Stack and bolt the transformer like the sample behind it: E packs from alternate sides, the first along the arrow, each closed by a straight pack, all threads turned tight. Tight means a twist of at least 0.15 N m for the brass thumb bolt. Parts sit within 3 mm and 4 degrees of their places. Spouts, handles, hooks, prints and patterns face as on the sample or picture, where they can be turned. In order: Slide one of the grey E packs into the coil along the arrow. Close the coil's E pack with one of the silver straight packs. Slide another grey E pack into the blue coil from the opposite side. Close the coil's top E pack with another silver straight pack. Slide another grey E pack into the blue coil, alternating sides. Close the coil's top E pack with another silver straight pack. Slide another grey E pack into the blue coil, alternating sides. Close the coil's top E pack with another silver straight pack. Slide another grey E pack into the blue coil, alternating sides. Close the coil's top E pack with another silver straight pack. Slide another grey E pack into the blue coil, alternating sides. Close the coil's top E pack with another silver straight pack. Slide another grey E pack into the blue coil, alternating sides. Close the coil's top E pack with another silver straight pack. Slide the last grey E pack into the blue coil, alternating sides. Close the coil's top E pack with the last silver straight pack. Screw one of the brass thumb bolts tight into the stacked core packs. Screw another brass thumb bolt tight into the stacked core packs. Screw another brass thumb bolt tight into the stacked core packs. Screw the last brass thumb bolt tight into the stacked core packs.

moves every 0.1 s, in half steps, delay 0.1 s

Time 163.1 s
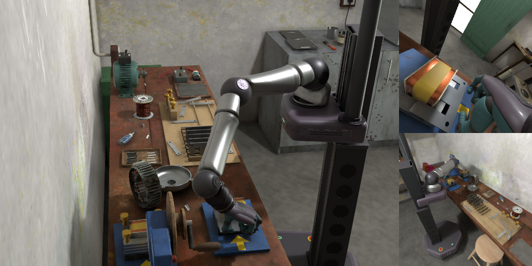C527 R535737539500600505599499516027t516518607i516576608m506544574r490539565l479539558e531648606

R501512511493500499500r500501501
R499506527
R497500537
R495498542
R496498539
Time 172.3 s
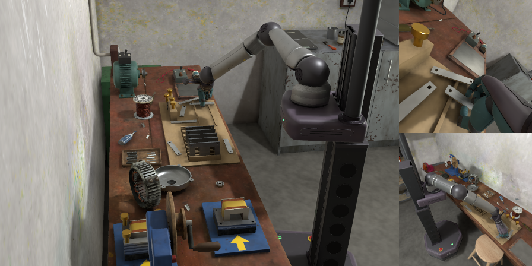C527 R505746795501600504489496599009t517530606i518564608m506543574r490540566l479539559e575640740

Rt500499499i500497498
Rt500504497i501494496m500500498r500500498l500500498
Rt501509495i502491494m500500497r500500497
Rt501510496m500500497r500500497l501500497
Rt501511496i502489496m500500497r500500497
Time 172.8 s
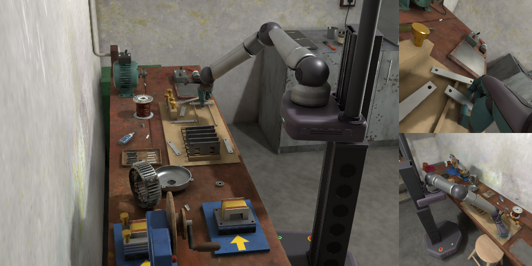C527 R505746795501600504489496599006t518532605i518561607m507544571r490540564l478539557e575640740

Rm500500497r500500497l501501498
Rm500500497r500500497l501501498
Ri502489494m500500497r500500497l500500498
Rm500500497l500500498
Rm500500497r500501497l500500498
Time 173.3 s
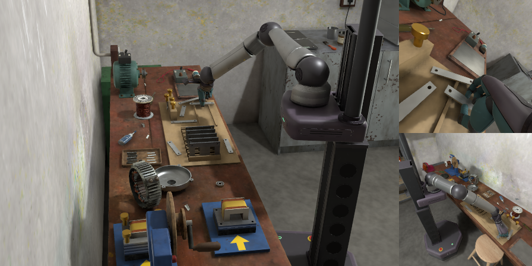C527 R505746795501600504489496599005t518532606i518561608m507544567r490540559l479540554e575640740

hold
Rm500501498l500501498
hold
Rr499501499
R501496497
R501488497
R501476497m500501499r500502499l500501500
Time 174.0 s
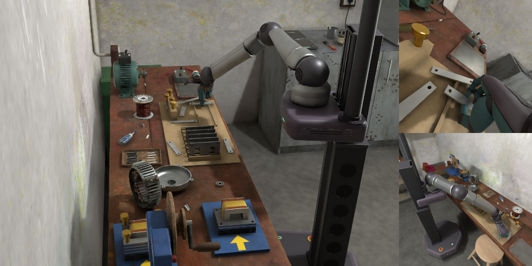C527 R505746795501600504489496599006t518532606i519561608m507545563r490542556l478541551e575640740

R502450499e515470500
R502422499e523454498
R503390497
R504372485
R509380452t501512494i501489495
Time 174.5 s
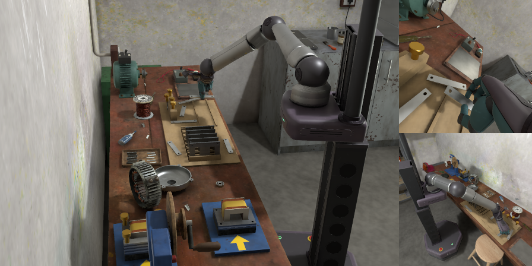C527 R505734795501600505489496599006t518532607i519560607m507546562r490543556l478542551e578632739

R517404413497498499500
R521442378t501513492i501491497e530418473
R525472359e519434474
R527492349498500501500e509448476
R528500344e500456476
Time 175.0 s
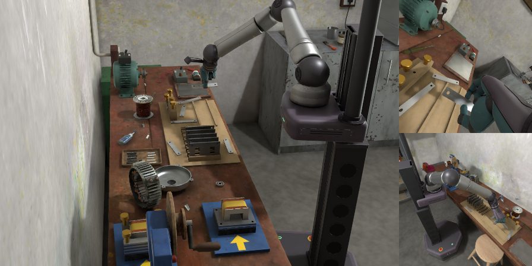C527 R509715776501600504488496599006t518531608i518558606m507546562r490543556l478542551e585612734

R528500344496500500500e494462477
R528500344e485468476
R528500344e478474477
R528500344497500499500i501492498e470480478
R528500346e461486478
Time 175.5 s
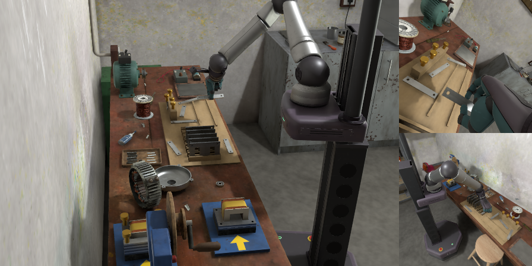C527 R515715742501600502488498599006t517531608i518558606m507546562r490543556l478542551e583603728

R527500347496500500500e452492478
R527500347e443498478
R526500345496500500500e431504474
R528500344e420512471
R528500346t502513491e409520465
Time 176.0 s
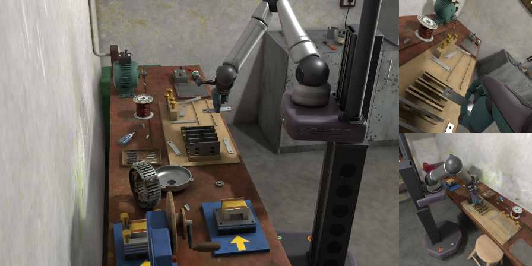C527 R521715708500600501488499599006t517531608i518559607m507546562r490543556l478542551e572601723

R528500346496500500500
R527500349
R527500349e390534432
R527498349497500499500e388540419
R527498349e391542407
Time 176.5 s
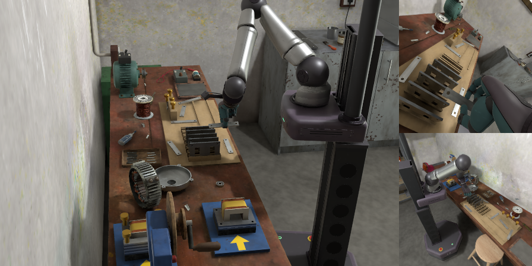C527 R527715674500600499488501599006t518531608i518559607m507546562r490543556l478542551e550606712

R527498349496500500500e398542393
R527500347e406542381
R529500348t502514490e417542371
R529500348497498499500e430540363
R528498351e445540360
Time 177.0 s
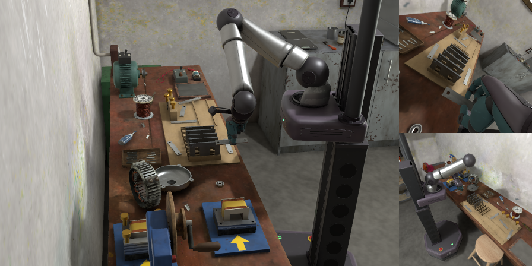C527 R533715640500600497488503599006t518531608i518559607m507546562r490543556l478542551e528616687

R528498351496500500500
R528498351496500500500
R528498351
R529500352i501492498e500520357
R527504353497500499500e516510356
